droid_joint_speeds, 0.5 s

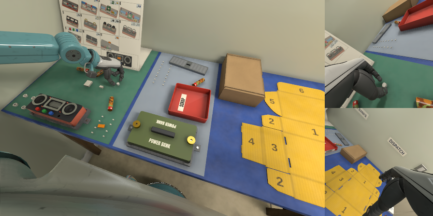R joints -8 75 76 125 95 -112 22, 314 -453 313, 0 0 -100, 100 0 0, 96, tips 15 -12 123, 21 106 124, 4 106 125. L joints 112 73 -124 107 77 -34 17, 507 350 27, -4 2 -100, -91 40 5, 11, tips 15 -28 124, 15 -65 125, 7 -43 75. Torso joints 250. Base. Head 18 57. Camera 158 22 469, 52 17 -84, 31 -95 0

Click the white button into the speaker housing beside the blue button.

[0.00, 0.00, 0.00, 0.00, 0.00, 0.00, 0.00, 0.00, 0.000, 0.000, 0.000, 0.000, 0.000, 0.000, 0.000, 0.000, 0.000, -0.05, -0.02, -0.01, -0.02, -0.04, 0.04, 0.03, 0.89, 0.000, 0.000, 0.000, 0.000, 0.000, 0.000, 0.000, 0.000, 0.000, 0.000, 0.000, 0.000, 0.000, 0.00, 0.00]
